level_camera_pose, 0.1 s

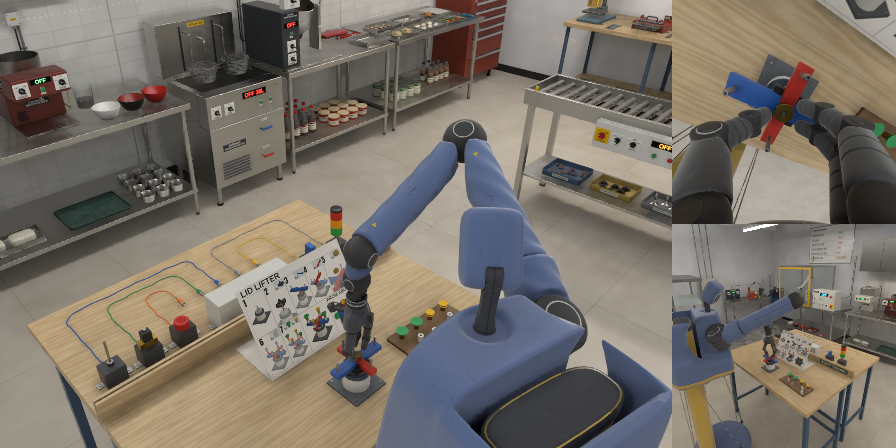R 51 1224 1256, 1 100 3, 39 -3 92, 31, tips 0 -28 176, 15 26 178, -15 26 178. Base. Camera 1372, 0 53 85, 100 1 0
R513806564501600503539497592031t500500500i500500500m500500500 B500500500

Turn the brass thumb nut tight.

R513808564499600503502497600031m500501500
